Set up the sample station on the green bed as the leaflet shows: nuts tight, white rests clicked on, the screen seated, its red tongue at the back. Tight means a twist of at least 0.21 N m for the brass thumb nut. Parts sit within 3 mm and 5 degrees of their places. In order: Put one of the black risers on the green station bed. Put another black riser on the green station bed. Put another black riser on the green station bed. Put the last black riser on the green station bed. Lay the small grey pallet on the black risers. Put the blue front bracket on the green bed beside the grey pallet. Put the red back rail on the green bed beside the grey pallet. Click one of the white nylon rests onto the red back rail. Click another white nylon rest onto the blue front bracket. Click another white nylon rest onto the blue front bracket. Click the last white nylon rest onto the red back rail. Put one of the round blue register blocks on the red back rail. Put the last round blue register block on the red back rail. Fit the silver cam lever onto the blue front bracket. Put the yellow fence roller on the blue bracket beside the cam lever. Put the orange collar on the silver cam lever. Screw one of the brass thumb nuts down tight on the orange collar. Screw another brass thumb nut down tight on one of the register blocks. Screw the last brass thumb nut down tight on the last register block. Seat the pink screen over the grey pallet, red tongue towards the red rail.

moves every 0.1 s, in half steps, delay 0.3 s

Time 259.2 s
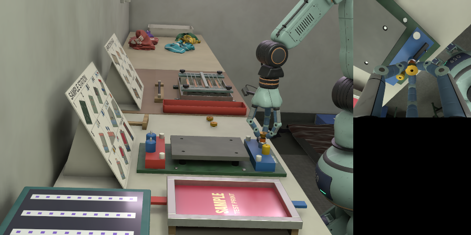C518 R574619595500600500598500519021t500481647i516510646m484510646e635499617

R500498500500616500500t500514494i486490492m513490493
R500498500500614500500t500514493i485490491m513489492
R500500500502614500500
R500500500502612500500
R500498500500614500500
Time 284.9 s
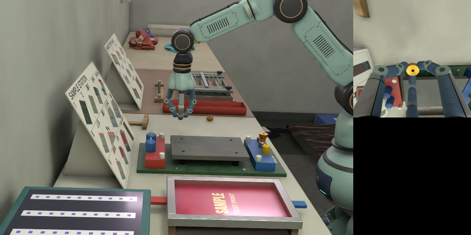C518 R507615624501600501589500454021t500482646i517510646m485509646e588523619

R439490418500472500500
R448492429500474502500
R460496444498480502500
R476508468498488500500
R493520491
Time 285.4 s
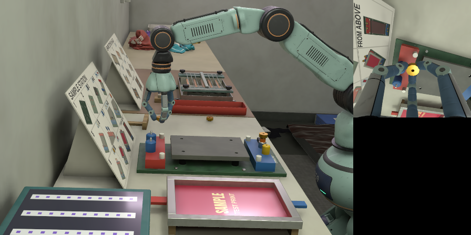C518 R490611601501600501598499480021t500482646i517510646m485509646e575538610

R500514500
hold
hold
hold
hold
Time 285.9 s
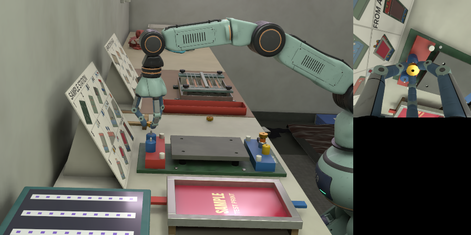C518 R485614594500600500600500490021t500482646i517510646m485509646e570547606

R500502500m515494493
R502506500
R502510498
R502510498
R502512498
R502510498
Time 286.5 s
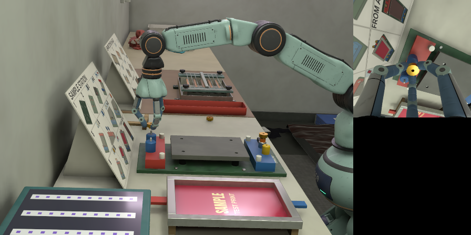C518 R485614594500600500600500490021t500482646i517510646m485509646e570547606

R500510500
R500510500
R500510500
hold
hold
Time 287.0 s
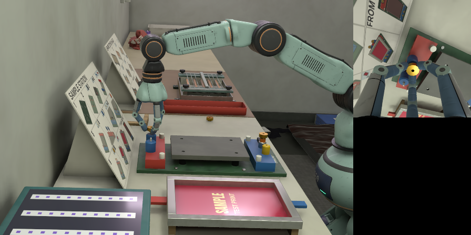C518 R485617593500600500600500490021t500482646i517510646m485509646e570547606

R500504500500546500500
R500502500500594500500
R500502500500610500500
R500504500502612500500
R502502500502612500500
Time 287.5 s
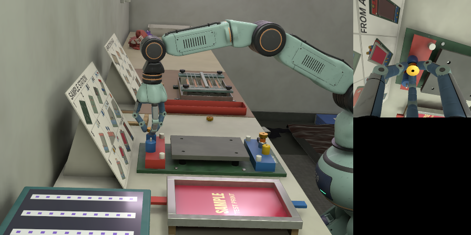C518 R485618593500600500595500467021t500482646i517510646m485510646e570547606

R502502500500612500500
R502504498500612500500t500512495i482492491m514494493
R502502498500614500500
R500502498500612500500
R500504498500610498500
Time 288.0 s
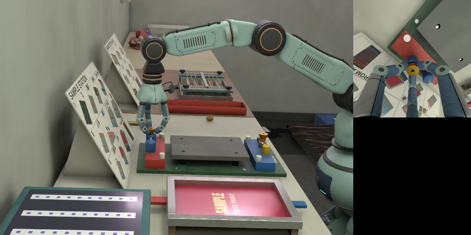C518 R485618594499600500519500402021t500482646i517510646m485510646e571546606

R500504496500612500500
R500504496500614500500
R500504496500612500500
R500504496500610500500
R500504496500610500500
